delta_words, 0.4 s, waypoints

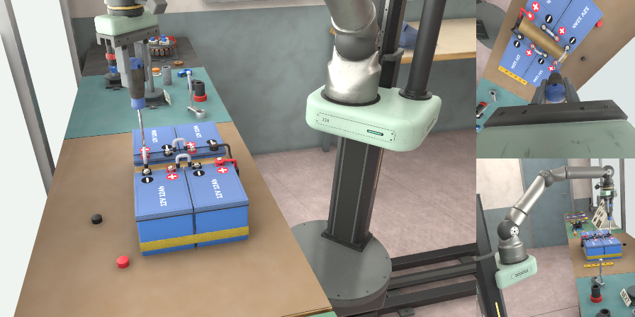R -201 264 776, 0 100 0, -57 0 -82, 32. Camera 1312, 0 50 87, 100 1 0

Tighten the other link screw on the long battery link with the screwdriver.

R left 2 down 4 cw 52 close 31
